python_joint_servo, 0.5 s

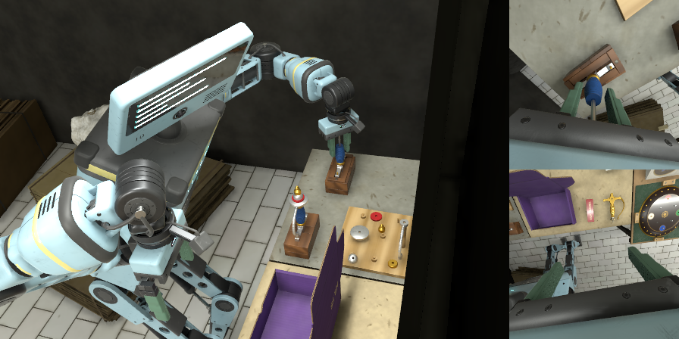R joints 45 128 16 105 137 -110 23, 289 -421 489, 0 0 -100, 0 -100 0, 110. L joints 101 69 -76 111 85 -92 -12, 455 370 127, -1 0 -100, -81 -58 1, 39. Torso joints 409. Base. Camera 634 -895 1187, -26 71 -65, 96 23 -13
right.servo_j([0.791, 2.228, 0.272, 1.828, 2.398, -1.928, 0.394])
right.gripper.move(0.110)
left.servo_j([1.764, 1.199, -1.325, 1.940, 1.485, -1.609, -0.218])
left.gripper.move(0.039)
torso.move(0.409)
base.move(0.000, 0.000, 0.000)

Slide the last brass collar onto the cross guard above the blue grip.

right.servo_j([0.799, 2.235, 0.280, 1.812, 2.404, -1.939, 0.389])
left.servo_j([1.900, 1.204, -1.377, 1.945, 1.553, -1.655, -0.211])
torso.move(0.404)
